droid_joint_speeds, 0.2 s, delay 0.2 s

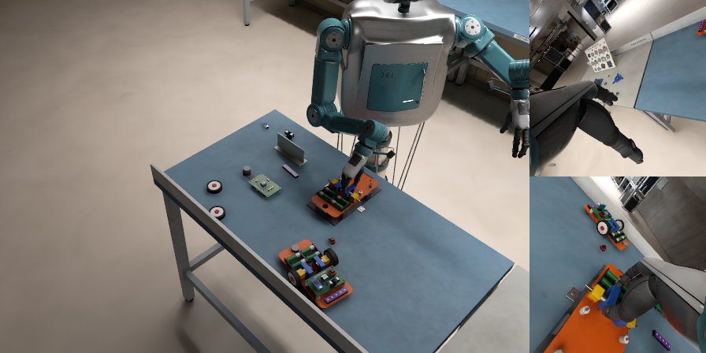R joints 11 7 -31 111 -28 -107 70, 402 -192 79, -1 -2 -100, 64 -77 1, 25, tips 15 19 124, 16 73 125, 6 45 63. L joints 47 45 -21 122 46 -105 38, 467 279 327, 0 0 -100, -100 0 0, 96, tips 15 12 123, 21 -106 124, 4 -106 125. Torso joints 430. Base. Camera 1694 -547 1389, -72 3 -69, 4 100 0

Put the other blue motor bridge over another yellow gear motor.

[0.00, -0.01, 0.00, -0.01, -0.01, 0.00, 0.01, 0.90, 0.000, 0.000, 0.000, -0.005, 0.003, 0.005, 0.000, 0.000, 0.000, 0.00, 0.00, 0.00, 0.00, 0.00, 0.00, 0.00, 0.00, 0.000, 0.000, 0.000, 0.000, 0.000, 0.000, 0.000, 0.000, 0.000, 0.000, 0.000, 0.000, 0.00]
